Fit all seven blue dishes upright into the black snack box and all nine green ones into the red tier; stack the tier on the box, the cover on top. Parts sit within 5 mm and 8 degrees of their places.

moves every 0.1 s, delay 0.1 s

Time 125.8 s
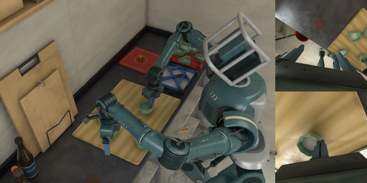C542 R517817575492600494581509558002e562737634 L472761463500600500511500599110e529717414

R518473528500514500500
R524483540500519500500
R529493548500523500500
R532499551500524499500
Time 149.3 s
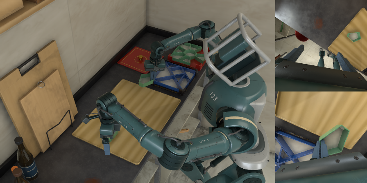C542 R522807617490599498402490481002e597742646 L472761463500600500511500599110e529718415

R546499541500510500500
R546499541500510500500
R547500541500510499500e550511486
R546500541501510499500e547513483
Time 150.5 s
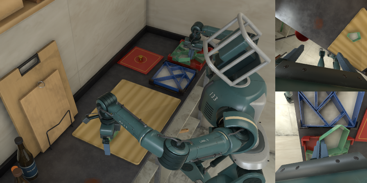C542 R582807670491600502404491525002e650752629 L472761463500600500511500599110e529718414

R546499540501509500500e506500495
R545500540500509500500e501500499
R543500538500510499500e498500501
R538502533501508499500
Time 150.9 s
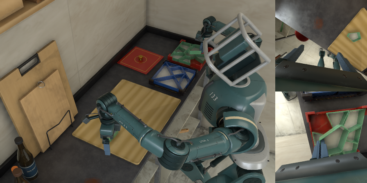C542 R604807689491600503409490540002e653753627 L472761463500600500511500599110e529717414

R529505526501506500500
R516507515501504500500
R506509506
R501506502
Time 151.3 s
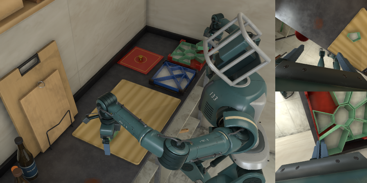C542 R615809698491600504413490548002e651753628 L472761463500600500511500599110e529717414

hold
R499501500
hold
hold
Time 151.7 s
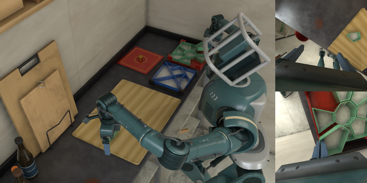C542 R615811699492600505413490548002e651753628 L472761463500600500511500599110e529717414

hold
R499505500499500500500
R498512500
R498519501
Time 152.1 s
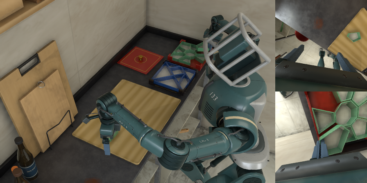C542 R615814699492600504413491548002e650753629 L472761463500600500511500599110e529717414

R500523500e497510501
R500520500
R500515500
R500508500
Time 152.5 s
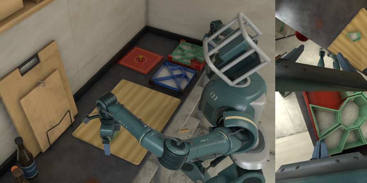C542 R615822699492600504413491548002e649756629 L472761463500600500511500599110e529717414

hold
R500502500
hold
R500500500
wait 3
R500501500500500500511
hold
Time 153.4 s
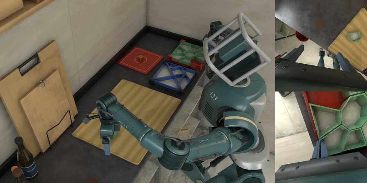C542 R615823699492600504413491548002e649757629 L472761463500600500511500599110e529717414

hold
hold
R501500500
R501497500
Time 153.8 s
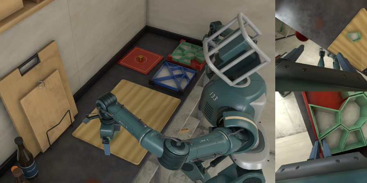C542 R614822699492600504413491548013e649757629 L472761463500600500511500599110e529717414

R500492499
R498483497
R495474494500499500500
R486476485500497500500
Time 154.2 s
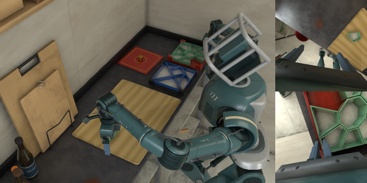C542 R614817698492600504412491548013e651754628 L472761463500600500511500599110e529717414

R475485473500494500500e509499493
R467494463500492500500e510502491
R462498458500491500500e508503492
R460500455499491500500
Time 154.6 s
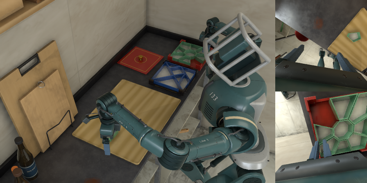C542 R603811685492600504408491539013e655753625 L472761463500600500511500599110e529717414

R460501454499491501500
R460501454499491501500e498500502
R460500454499491500500e493503506
R459500454499491500500e489500510
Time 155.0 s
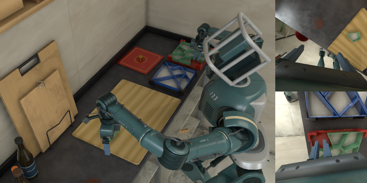C542 R588811668491600502404491528013e655753625 L472761463500600500511500599110e529717414

R458500454500491501500e485497513
R459501455500491501500e480497516
R460501454499491500500e474498519
R460500455499491500500e469496521
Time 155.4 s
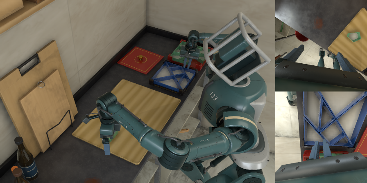C542 R568811646491600501401491513013e645752633 L472761463500600500511500599110e529717414

R459500454500491501500e463493522
R460500454500491501500e457491522
R460500454499491500500e449490521
R460500454499491500500
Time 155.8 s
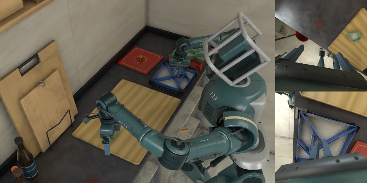C542 R551811626491600500400491500013e626749642 L472761463500600500511500599110e529718415

R459499454499490501500
R461500455499490500500
R460500454500491500500
R459500454500491501500
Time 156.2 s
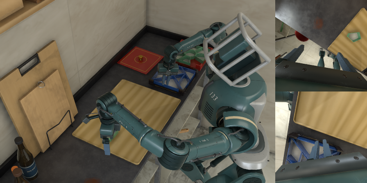C542 R534811606491600499401491486013e597742646 L472761463500600500511500599110e529717414

R460500454499491501500e434486488
R461500454499491500500
R460499454500491500500
R460500454500491501500
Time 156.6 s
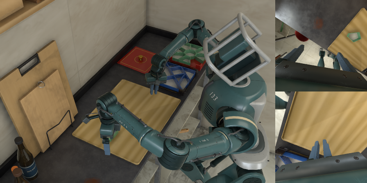C542 R517811586492600497404491473013e569737638 L472761463500600500511500599110e529717414

R461500454499490501500
R461500454499490501500e452497465
R461500455500491500500e456498462
R460500455500491500500e459502458
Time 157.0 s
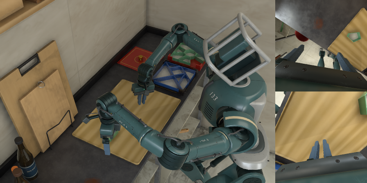C542 R499811567492600496409491460013e547736622 L472761463500600500511500599110e529717414

R460500455500491501500e463504455
R461499455500491501500
R462500455500491501500
R466503461499492501500
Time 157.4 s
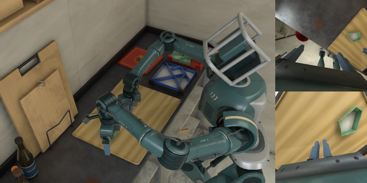C542 R482811547492600495415491448013e533739601 L472761463500600500511500599110e529717414

R472506469499494500500
R482508481500496500500
R491510492500498501500
R497507499
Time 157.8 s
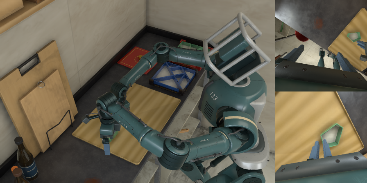C542 R472814535493600494420491441013e528743589 L472761463500600500511500599110e529717414

R499504500
hold
hold
R500500501
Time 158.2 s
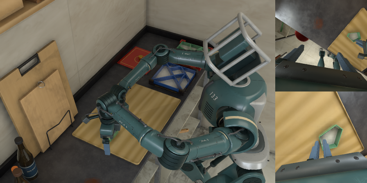C542 R472815535492600494420490441013e528744589 L472761463500600500511500599110e529717414

hold
hold
R500503501501499500500
R499507502
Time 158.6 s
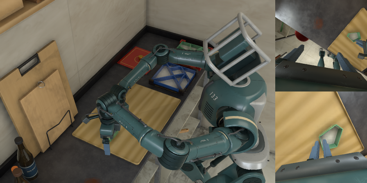C542 R472815535492600494420490441013e528744589 L472761463500600500511500599110e529717414

R499514501
R500518500
R500515500
R500510500
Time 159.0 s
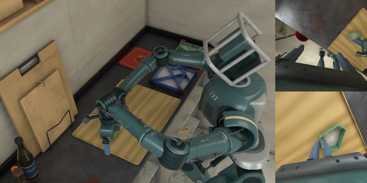C542 R471821535492600495420491440013e528747588 L472761463500600500511500599110e529717414

hold
R500501500
R500500500500500500487
hold
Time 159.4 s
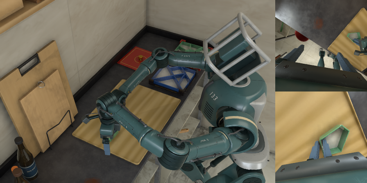C542 R471823535492600495420491440013e528748588 L472761463500600500511500599110e529717414

hold
hold
hold
hold
R500495500
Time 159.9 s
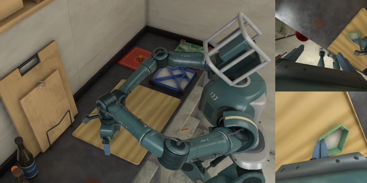C542 R471823535492600495420491440002e528748588 L472761463500600500511500599110e529717414

R500488500
R501477502500501500500
R504469505500503500500
R512469515500509500500
